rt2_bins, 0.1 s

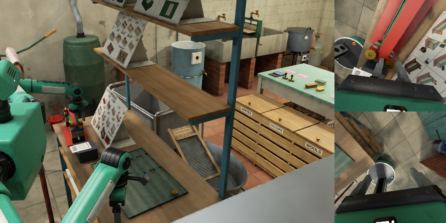R 506 -278 1186, 0 0 -100, 0 -100 0, 110. L 166 713 1024, 0 -1 -100, 73 68 -1, 35. Base. Camera 621 -1097 1957, 5 90 -44, 100 -5 0

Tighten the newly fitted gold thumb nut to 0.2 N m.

0 128 128 128 128 128 128 0 128 128 128 129 128 143 174 128 128 128
